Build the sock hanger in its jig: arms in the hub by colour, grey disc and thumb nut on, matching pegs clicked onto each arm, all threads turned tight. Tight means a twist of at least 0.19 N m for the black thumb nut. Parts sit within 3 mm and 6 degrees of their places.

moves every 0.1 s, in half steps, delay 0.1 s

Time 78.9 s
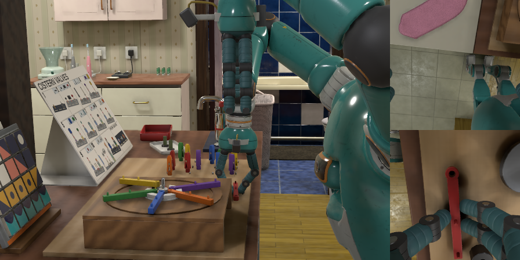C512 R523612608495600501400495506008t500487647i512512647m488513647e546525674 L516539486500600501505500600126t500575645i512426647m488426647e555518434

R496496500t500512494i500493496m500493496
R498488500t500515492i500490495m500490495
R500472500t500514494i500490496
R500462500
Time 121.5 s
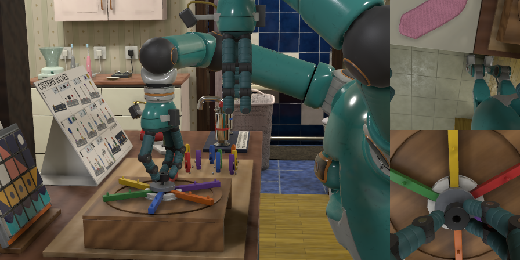C512 R483588556500600500561500579019t500481645i512516647m488518646e512534625 L516540486500600500505500600126t500575645i512426647m488426647e555518434

R500508500498504500500
R500504500500528500500
R498502502500558500500
R498502502500588500500e504488500
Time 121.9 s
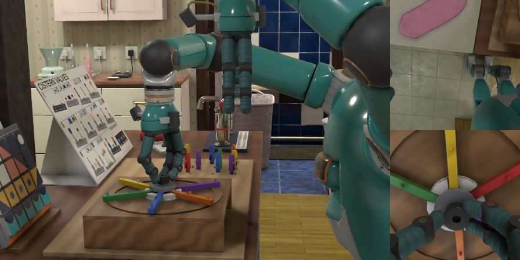C512 R483589556500600500568500574019t500481645i512516647m488518646e512535625 L516540486500600500505500600126t500575645i512426647m488426647e555518434

R500502502500608500500
R500502502500616500500e508478500
R500502504500618500500
R500502502500618502500e508480500
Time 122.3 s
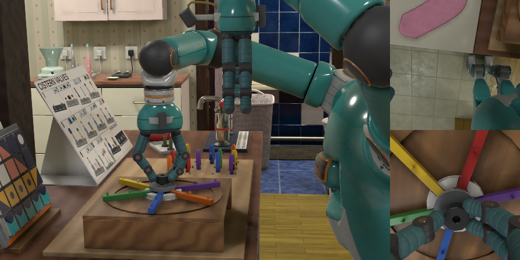C512 R483589556500600500600500509019t500481645i512516647m488518646e513531625 L516540486500600500505500600126t500575645i512426647m488426647e555518434

R502502502500618502500
R502502502500618500500e510476496
R502502502500618500500
R502502500500616500500e510476494
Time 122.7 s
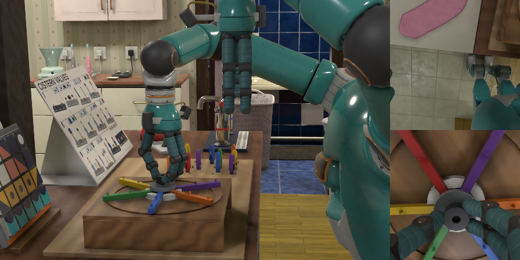C512 R483590557500600500571500430019t500481645i512516646m488518646e515527625 L516540486500600500505500600126t500575645i512426647m488426647e555518434

R502502500500616500500
R502502500500618500500e512474489
R502502498500618500500
R502502498500618500500
